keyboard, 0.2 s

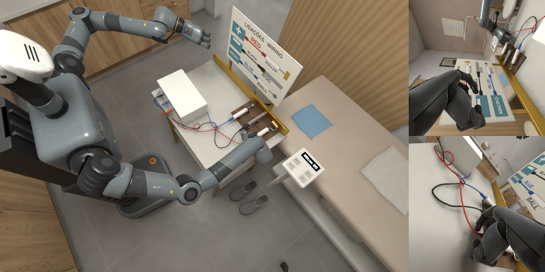R 228 1003 392, 15 98 11, -28 -7 96, 7, tips 18 30 108, 25 63 109, 6 44 74, -13 40 66. L 10 709 799, 62 67 40, -68 21 71, 14, tips 18 -25 107, 26 -67 109, 6 -43 75, -13 -40 67. Base. Camera 1827, 0 92 40, 100 0 0

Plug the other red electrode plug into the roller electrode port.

R> a4 f1 s3 x1
